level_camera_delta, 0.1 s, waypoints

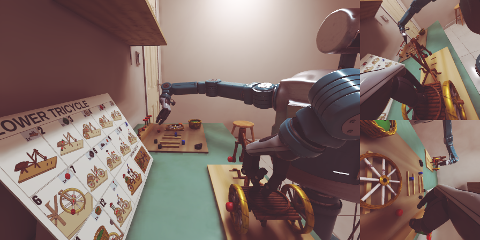R -121 247 916, -51 82 -26, 44 -2 -90, 18, tips 15 23 124, 16 70 126, 6 43 74. L 169 230 307, -1 100 1, 49 1 -87, 0, tips 15 -38 124, 16 -57 125, 6 -44 74. Base. Camera 1121, 0 25 97, 100 1 0

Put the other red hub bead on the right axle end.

R498510506501500501501t500500500i501500500m500500500 L500517499500500499508t500503501i498488502m500500500 B500500500
